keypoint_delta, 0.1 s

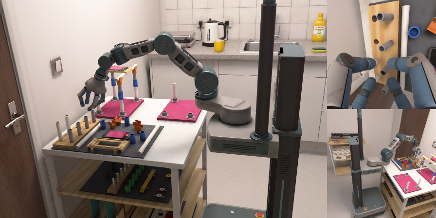R -417 609 1601, -48 87 9, 37 29 -88, 38, tips 0 -28 157, 29 0 158, 0 28 158, -28 0 157. Base. Camera 1578, -2 38 93, 100 6 0

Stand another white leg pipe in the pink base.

R454502482489492498492496501t500500500i500500500m500500500r500500500 B500500500
